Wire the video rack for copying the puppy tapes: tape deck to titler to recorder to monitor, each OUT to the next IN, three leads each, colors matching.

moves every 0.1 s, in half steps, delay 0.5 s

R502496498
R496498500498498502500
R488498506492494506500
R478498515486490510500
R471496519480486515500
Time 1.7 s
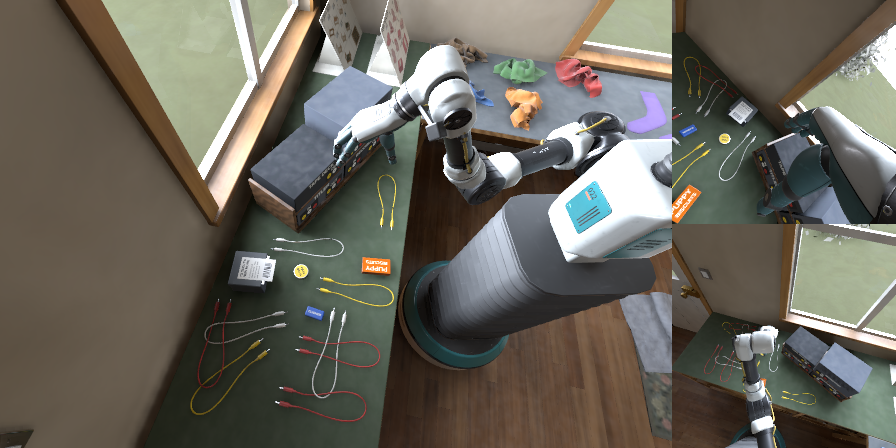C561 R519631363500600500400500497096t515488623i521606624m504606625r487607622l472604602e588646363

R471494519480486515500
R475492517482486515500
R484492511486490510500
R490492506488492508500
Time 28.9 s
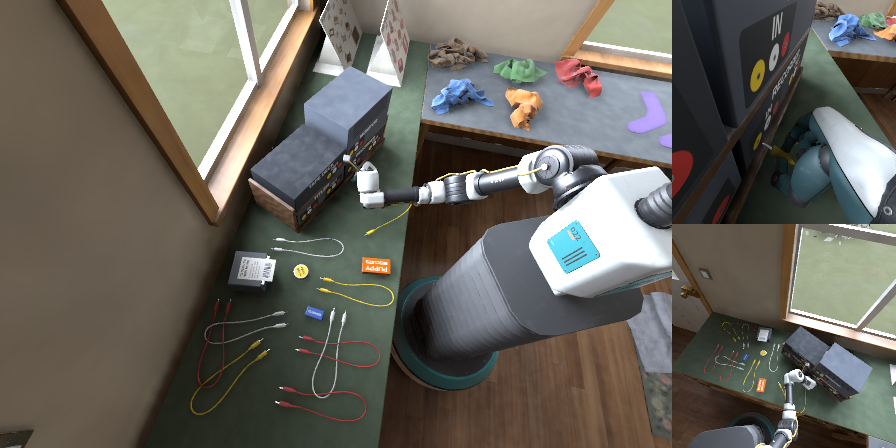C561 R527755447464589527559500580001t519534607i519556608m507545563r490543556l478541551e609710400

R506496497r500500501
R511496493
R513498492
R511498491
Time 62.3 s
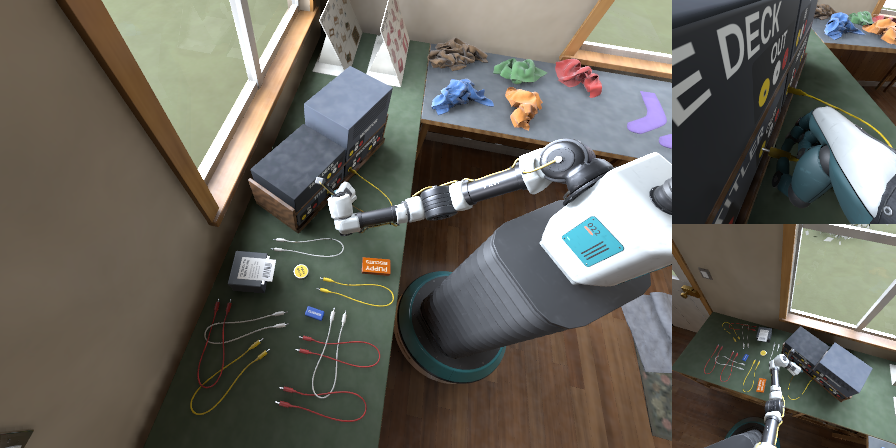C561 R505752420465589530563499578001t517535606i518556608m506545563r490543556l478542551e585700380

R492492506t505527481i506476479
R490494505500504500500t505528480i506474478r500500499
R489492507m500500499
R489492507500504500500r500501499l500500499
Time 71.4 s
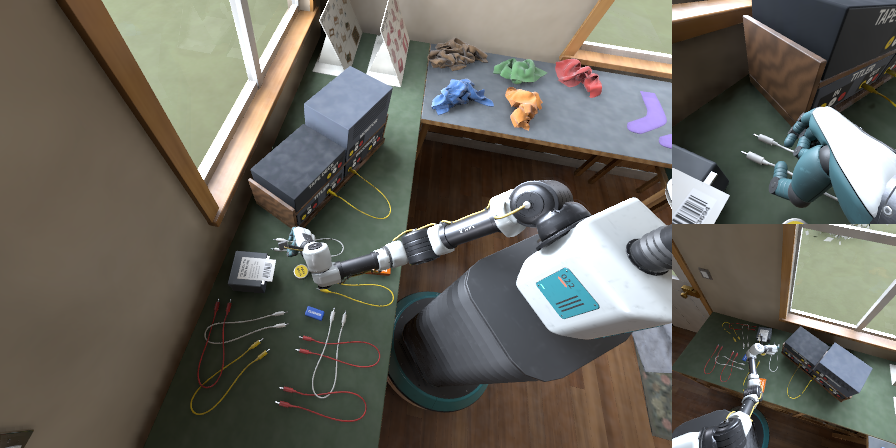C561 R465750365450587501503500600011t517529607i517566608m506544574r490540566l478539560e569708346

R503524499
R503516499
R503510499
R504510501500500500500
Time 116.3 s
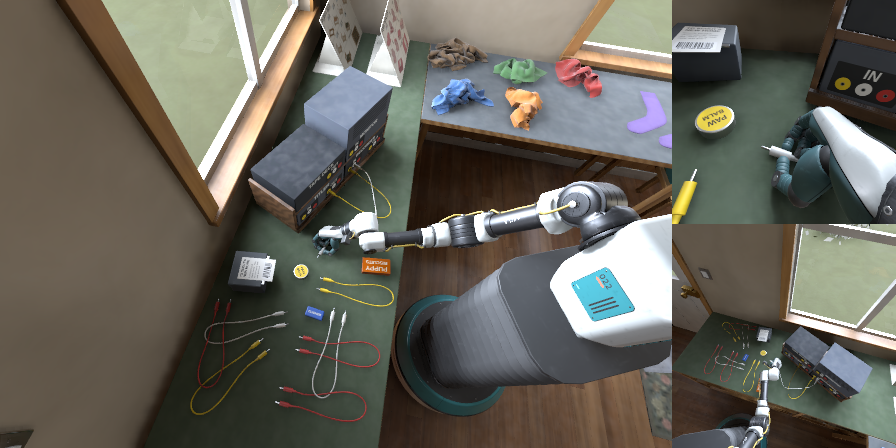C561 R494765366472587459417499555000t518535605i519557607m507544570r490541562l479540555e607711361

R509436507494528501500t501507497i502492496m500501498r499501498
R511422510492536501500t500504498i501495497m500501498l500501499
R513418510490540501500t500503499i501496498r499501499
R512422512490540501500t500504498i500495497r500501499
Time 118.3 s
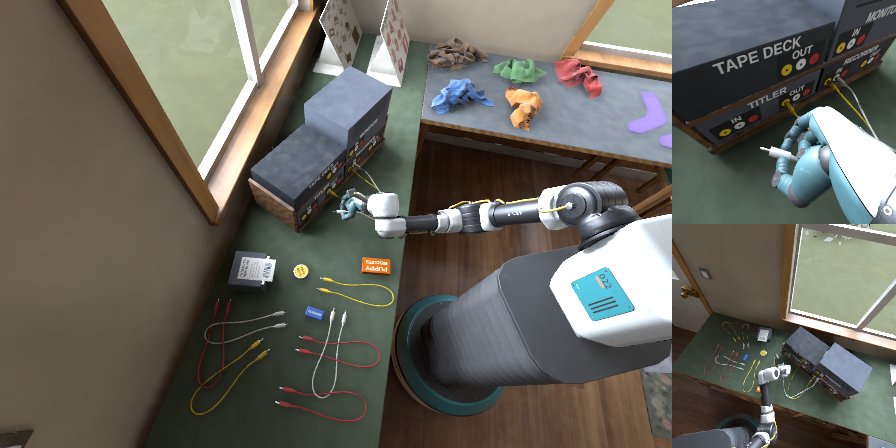C561 R512733390448584484499518598001t517535606i519556608m507545563r490543556l478542551e615710374

R490550557483536504500
R475554547481534507500m500500501
R469548532483530506500t501505498i501495497
R470540524485526504500t501506497i501494496m499500500
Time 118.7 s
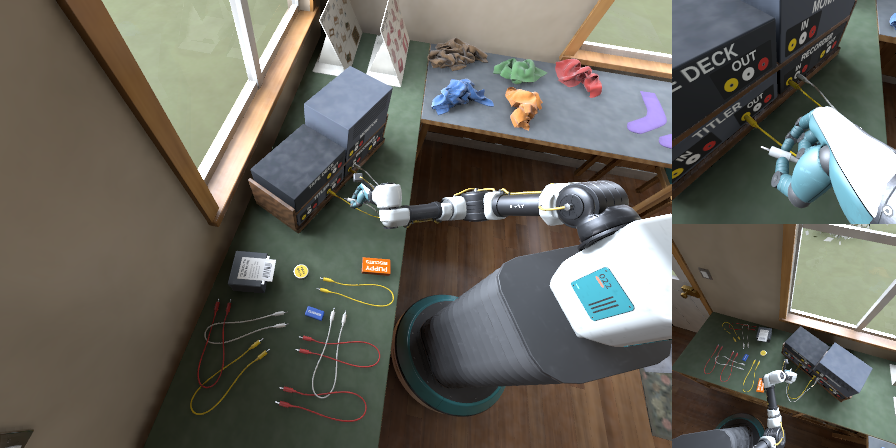C561 R521735404447585494525522594001t518534606i518556608m507545563r490543556l478542551e620707384

R476528515490520503500t501507497i501493496m500500499
R484518510494514501500t501508496i501492496
R493508505t502509495i502492495
Rt501506497i501494497
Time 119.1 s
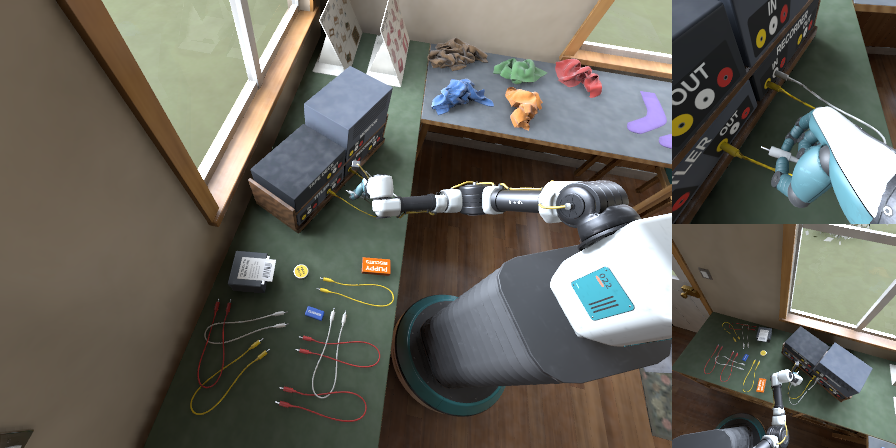C561 R520746417444583498548534581001t518534606i518556608m507545563r490543556l478542551e614703385

R502498498500500500500t501503499i501496498
hold
Rm500500501
R498494502500500502500
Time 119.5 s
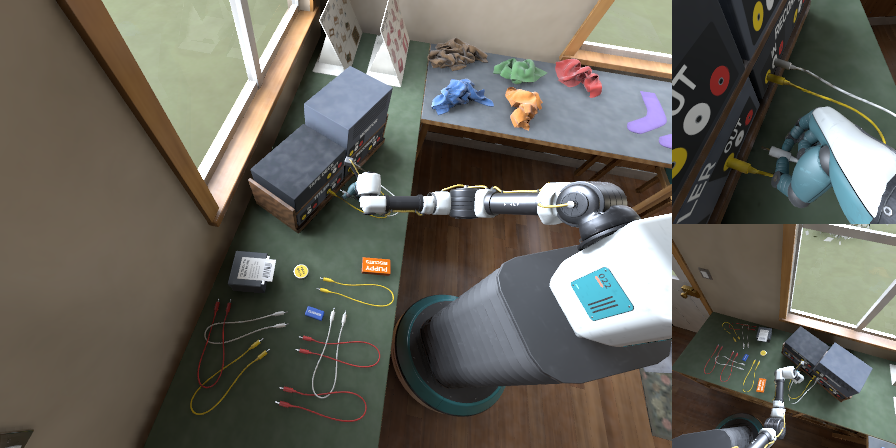C561 R516752420443582499557540572001t518534606i519556608m507545563r490543556l478542551e608702382

R491494509500498502500
R484492514500496502500
R480492515500496502500
R482494514
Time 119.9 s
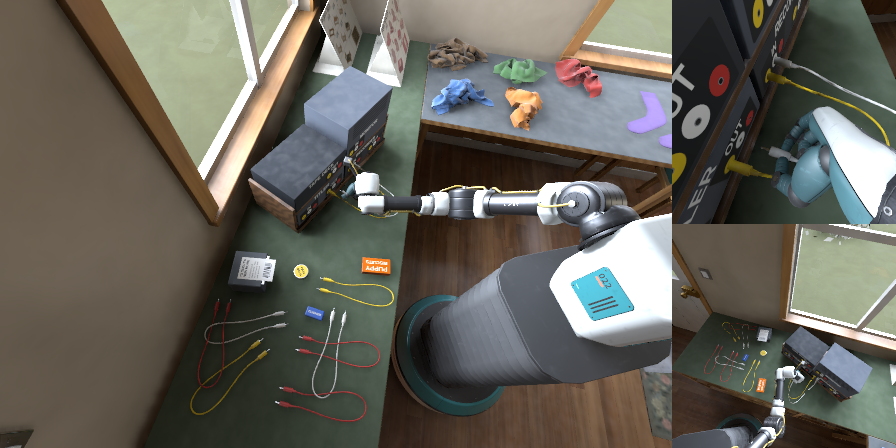C561 R516752421443582500557540571001t518534606i519556608m507545563r490543556l478542551e607702381

R486494512
R491496509
R491494507
R494496503
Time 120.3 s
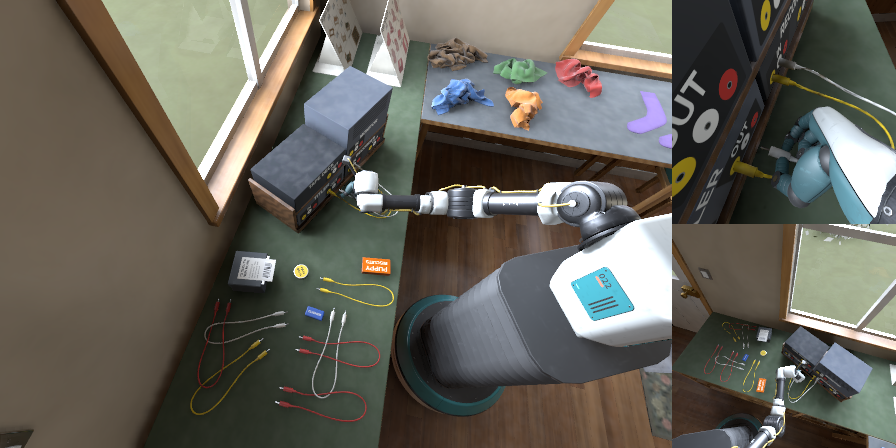C561 R514752422442582499556541572001t518534606i519556608m507545564r490543556l478542551e605701381

hold
hold
hold
R500494500t501507496i501493496m500500501r500499501l500500501
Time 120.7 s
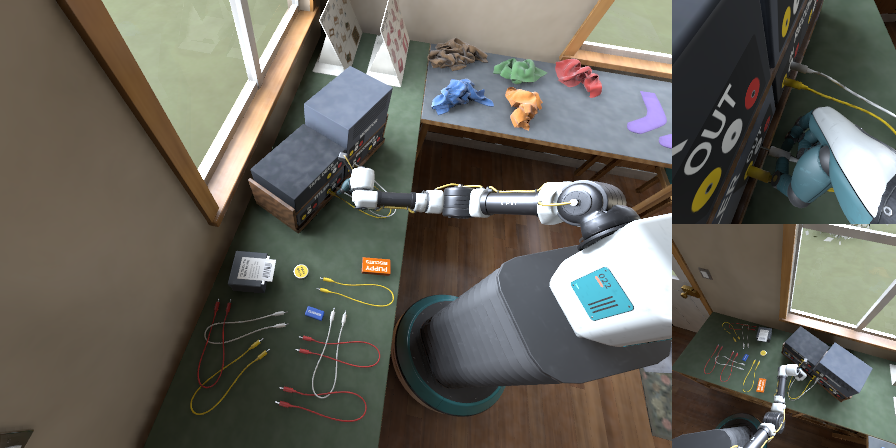C561 R510752425442581498555541572001t518534606i519556608m507545564r490543556l478542551e601699380

R498494502t501512494i502489494
R494494503500502500500t502513493i503488492
R491492505t502516492i503485490m500500499
R487492504500502500500t503518490i504483488r500501499l501500499
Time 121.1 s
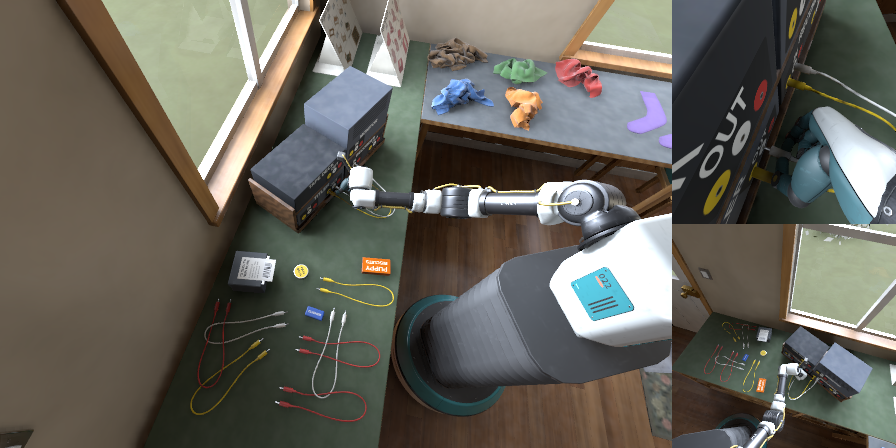C561 R509752425442581498555541572001t518534606i519556608m507545564r490543556l478542551e599699380

R487492506500502500500t504520488i505480486
R485492504t504523485i505478483l500500499
R485490506500502500500t505525483i506476481
R485490508500502500500t505525482i506475479
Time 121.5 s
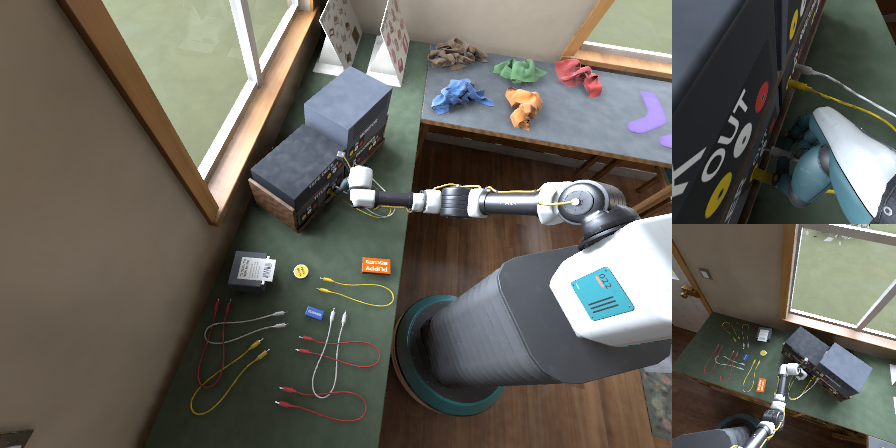C561 R509752426442582498556541572000t517535605i519556608m507545564r490542557l478542552e599698379

R482488510500502500500t506525482
R483488508
R487490504
hold
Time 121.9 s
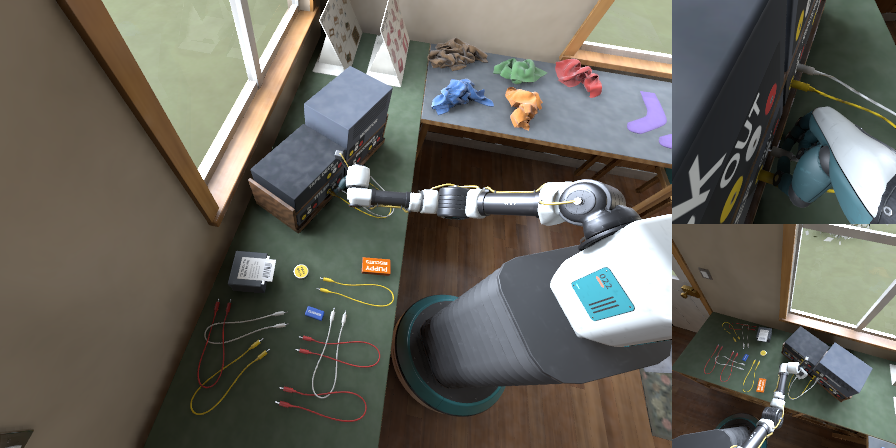C561 R508752427443582499557541571000t517536605i518557608m507545563r490543556l478542551e596697378

hold
R494490503502496502500
R500492502501494504500
R504494499501494504500
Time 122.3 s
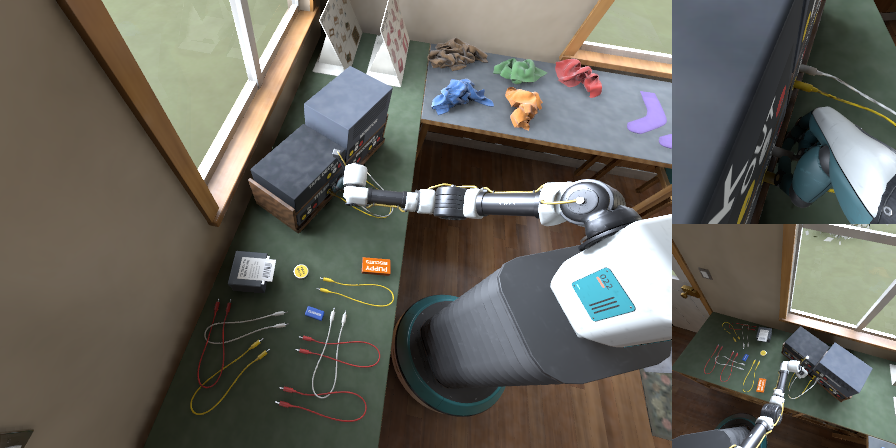C561 R506752427444583499559541570000t516537605i518557608m507545563r490543556l478542551e592694377

R508494497502494502500
R509494495
Rt504524483i506476481m500501499
hold
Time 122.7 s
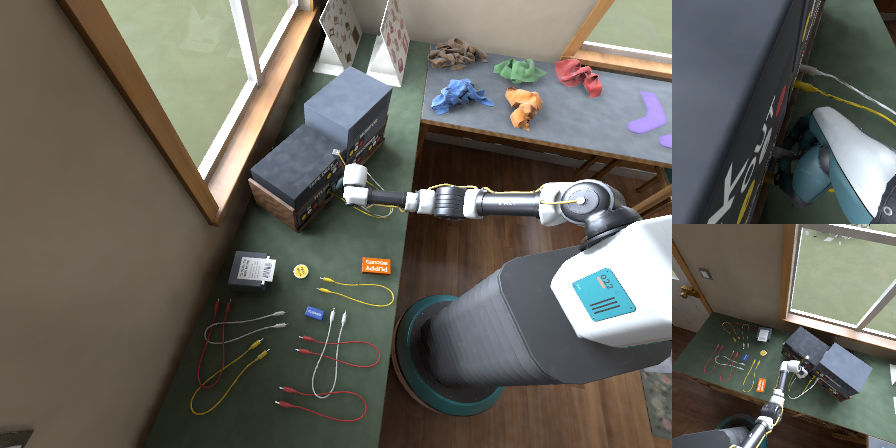C561 R506752427443583499559541570000t516537605i518557608m507545563r490543556l478542551e592695377

Rt503525481i506475479
hold
R504494499
hold
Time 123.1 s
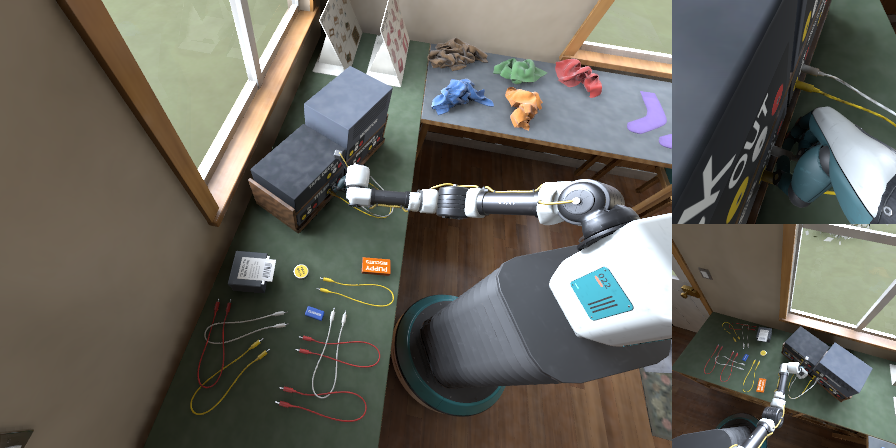C561 R507752427442582498555541573000t518536605i519557608m507545563r490543556l478542551e596697378

hold
hold
Rt502516490i504483489
Rt500503499i500496499
Rt500498500i500501500
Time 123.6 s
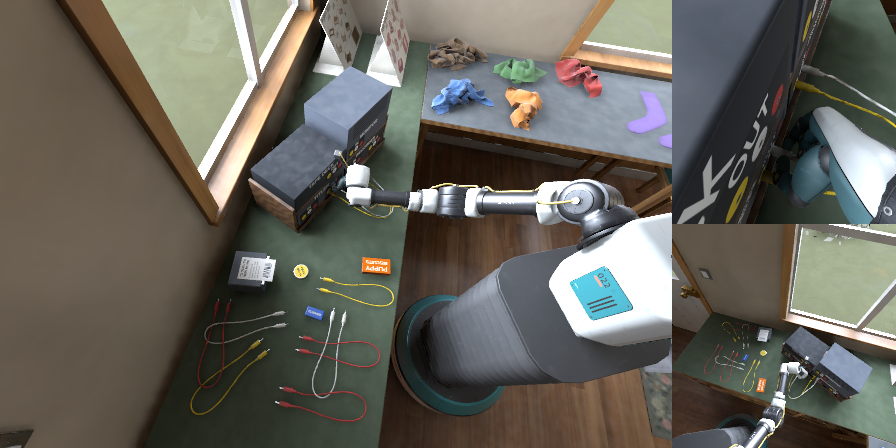C561 R507752427442582498555541573000t517537606i518557608m507546562r490543556l478542551e596697379

Rt500496500i499504500
Rt500493499i499508499m500499502r500499501l500499501
Rt500492501i499509499m500498506r500500503
Rt500496500i499505499m500498507r500499504l501498505
Ri500501500m500499507r500499503l501499504
Rt500501500m499500506r500497504
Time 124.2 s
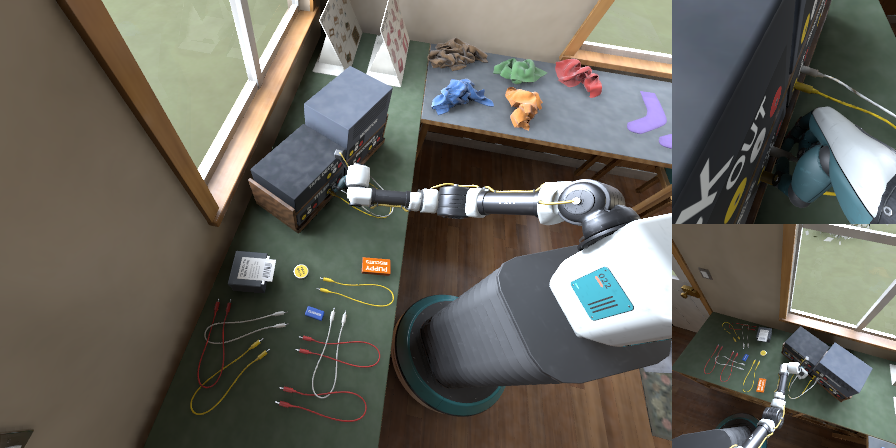C561 R507751427442582498555541573002t517534606i518558609m507546562r490543556l478542551e596697379

Rr500498504l501499503
Rr500498504
R505492497m500500501r500500502l501499503
R510488497r500500502l500500502
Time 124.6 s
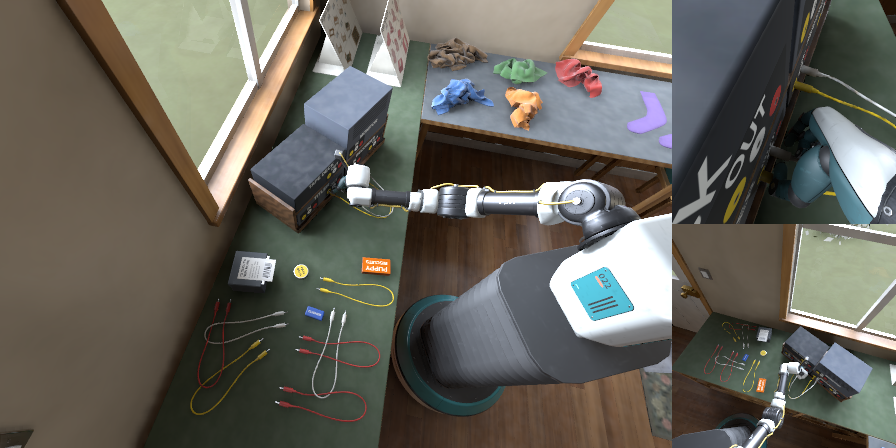C561 R507752427442582498555541573013t517527606i517566608m507543569r490542559l478540554e596697379

R516478498
R527464494
R540444475502500500500
R547432450506500499500
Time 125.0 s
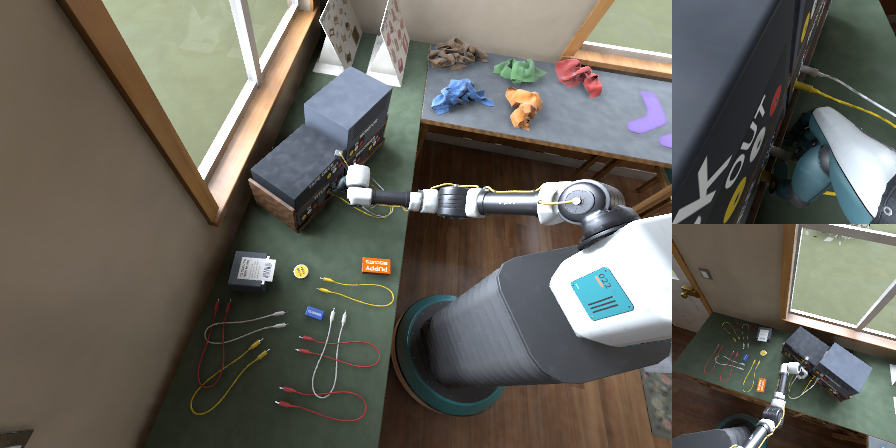C561 R507752427442582498555541573012t517528606i518566608m506543573r490540564l479539558e596697379

R534440416513500494500
R514456389522500489500
R494472372526498486500
R488482371526498486500
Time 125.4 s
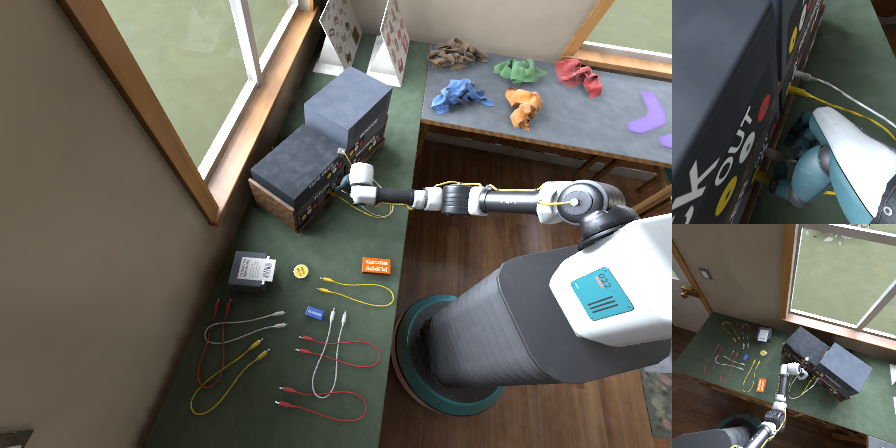C561 R510747426442582498555541573011t517528606i518566608m506543574r490540566l479539559e600698381

R492492386522498485500
R501500407518500488500
R503498434513500492500
R502496454509500495500
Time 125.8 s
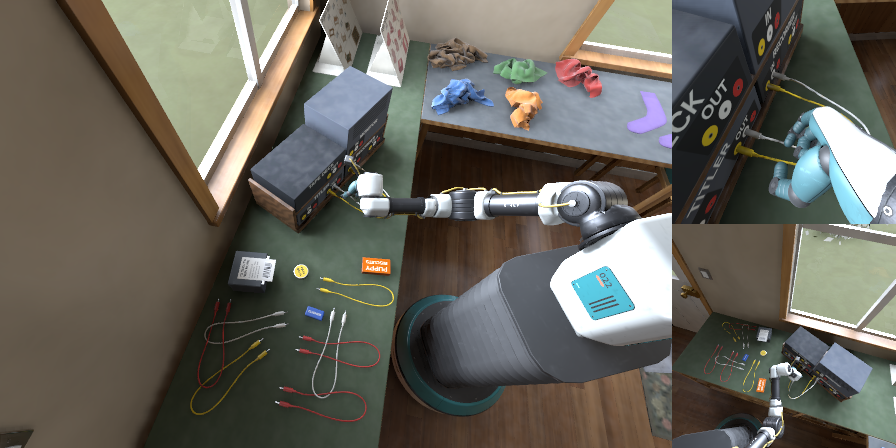C561 R516738411446584506557531576011t517528606i518566608m506543574r490540566l479539559e607703380

hold
R501498490
hold
hold
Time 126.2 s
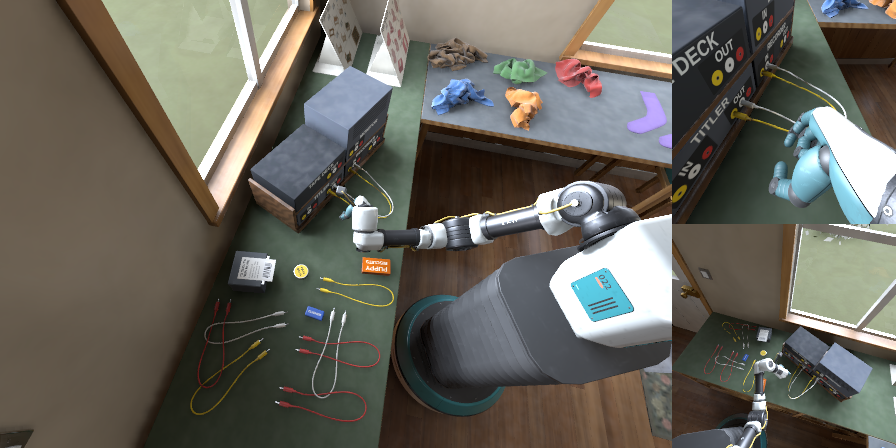C561 R515737391453587518558515580011t517528606i518566608m506543574r490540566l479539559e601709358

B501501501
B505507508
B512516518
B519528530
R496496487 B526538540
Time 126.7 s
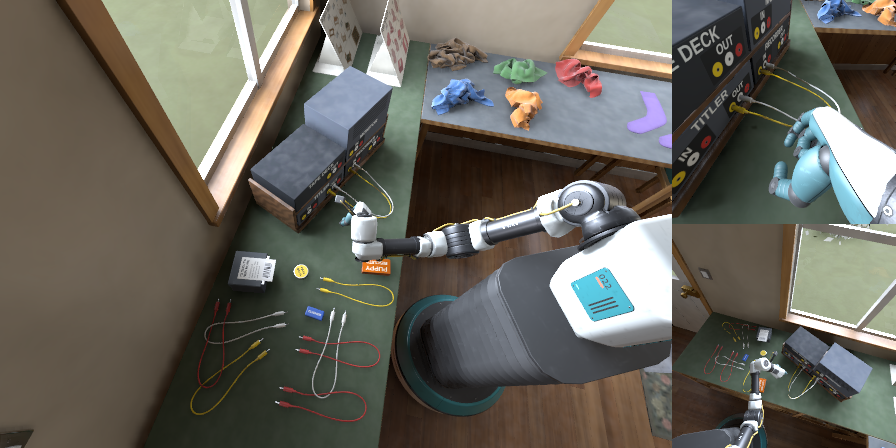C561 R515737388455587520558512580011t517528606i518566608m506543574r490540566l479539559e600709352

B531547549
B534552555
B536556559
B537557561
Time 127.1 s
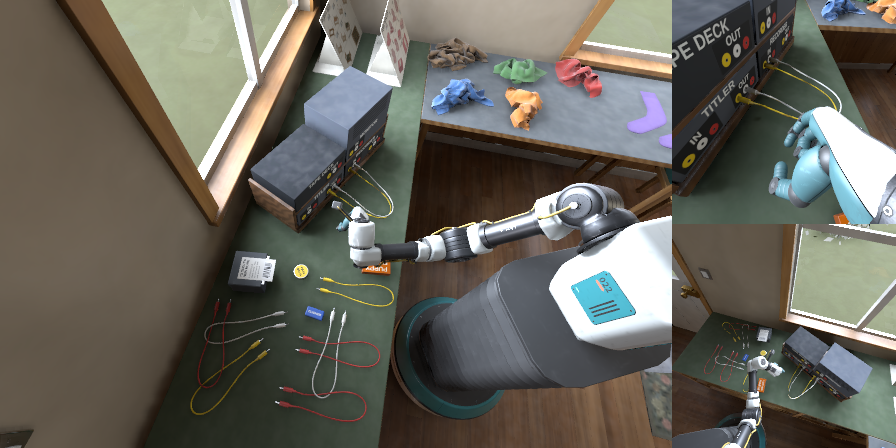C561 R511737379454587518555512582011t517528606i518566608m506543574r490540566l479539559e597709347

B536555559
B533552555
B529545548
B525537540
